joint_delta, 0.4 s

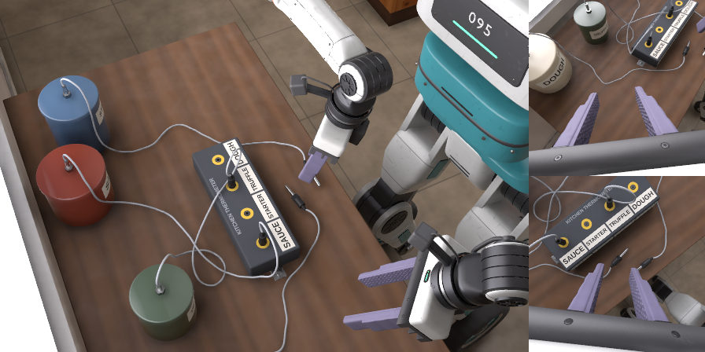R joints 101 15 -96 105 -90 96 144, 414 -58 145, 16 -21 -96, -81 -58 -1, 42. L joints 108 65 -104 105 -71 56 -19, 523 213 204, 33 -49 -81, -82 -57 0, 60. Torso joints 342. Camera 849 465 1110, -30 -47 -83, -83 55 -1

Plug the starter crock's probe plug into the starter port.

R438700556587560404610500 L500500500500500500501500
